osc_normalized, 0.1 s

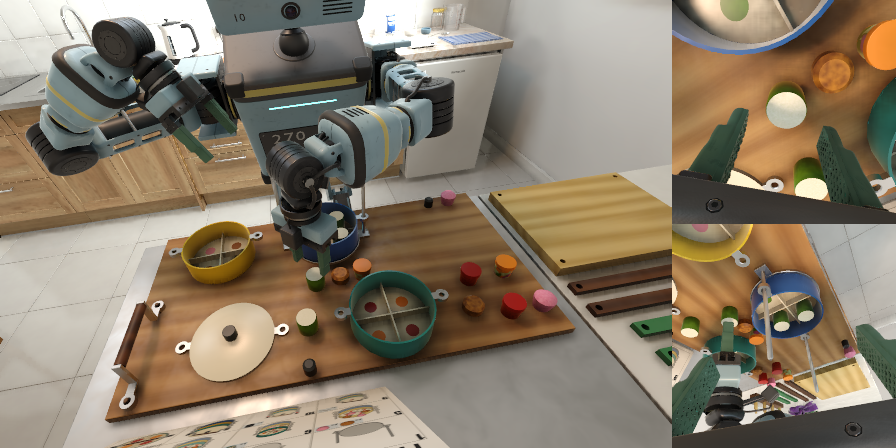R 354 -184 1137, 16 49 -86, -95 31 0, 110. L 547 -42 952, -1 -1 -100, 71 71 -1, 56. Base. Camera 973 -30 1410, -75 8 -66, 16 98 -7

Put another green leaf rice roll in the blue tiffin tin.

[0.000, 0.000, 0.000, 0.000, 0.000, 0.000, -1.00, 0.000, 0.000, 0.000, 0.000, 0.000, 0.000, -0.02, 0.000, 0.000, 0.000]
